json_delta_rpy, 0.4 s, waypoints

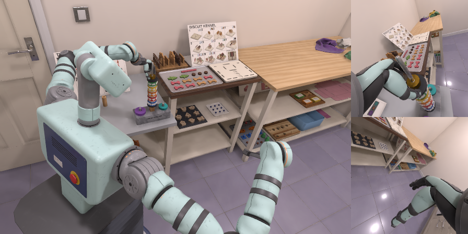R 430 -499 268, 0 0 -100, 100 0 0, 81, tips 13 -10 103, 18 89 104, 3 90 105. L 578 207 293, 11 -35 -93, -97 -24 -2, 27, tips 13 -12 104, 13 -67 105, 6 -37 60. Base. Camera -212 -526 942, 62 43 -65, 62 -78 8

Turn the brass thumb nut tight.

{"right": {"position": {"x": 0.4, "y": -0.5, "z": -0.4}, "thumb": {"thumb_x": -0.1, "thumb_y": 0.1, "thumb_z": 0.0}, "index": {"index_x": 0.0, "index_y": -0.1, "index_z": 0.0}}, "left": {"position": {"x": 0.5, "y": -1.2, "z": 1.0}, "rotation": {"roll": -0.1, "pitch": -0.1, "yaw": 26.8}, "thumb": {"thumb_x": -0.1, "thumb_y": 0.7, "thumb_z": 0.0}, "index": {"index_x": 0.0, "index_y": 0.9, "index_z": 0.1}, "middle": {"middle_x": 0.0, "middle_y": 0.9, "middle_z": 2.5}}, "base": {"forward": -0.1, "left": 0.0, "turn_left": 0.0}}
